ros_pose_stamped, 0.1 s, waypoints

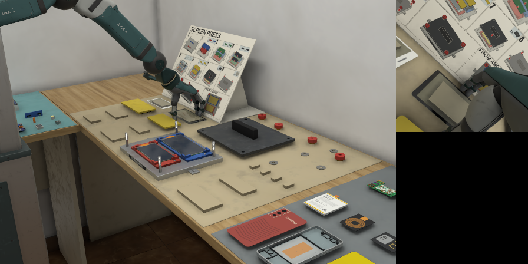R 73 -711 14, 0 -2 -100, 0 -100 2, 80, tips 15 -1 124, 21 94 126, 4 94 125. Base. Camera -1310 79 568, 80 -48 -36, -53 -85 -3
pose: {position: {x: 0.0732, y: -0.7109, z: 0.0142}, orientation: {x: 1.000, y: 0.000, z: -0.001, w: 0.008}}
gripper: {position: 0.0800}
thumb: {thumb_x: 0.0151, thumb_y: -0.0010, thumb_z: 0.1244}
index: {index_x: 0.0215, index_y: 0.0942, index_z: 0.1258}
middle: {middle_x: 0.0042, middle_y: 0.0938, middle_z: 0.1255}
base: {forward: 0.0000, left: 0.0000, turn_left: 0.000}

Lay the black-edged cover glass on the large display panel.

pose: {position: {x: 0.0732, y: -0.7111, z: 0.0152}, orientation: {x: 1.000, y: 0.000, z: 0.001, w: 0.009}}
gripper: {position: 0.0706}
thumb: {thumb_x: 0.0151, thumb_y: 0.0040, thumb_z: 0.1244}
index: {index_x: 0.0214, index_y: 0.0912, index_z: 0.1258}
middle: {middle_x: 0.0042, middle_y: 0.0888, middle_z: 0.1255}
base: {forward: 0.0009, left: 0.0000, turn_left: 0.000}
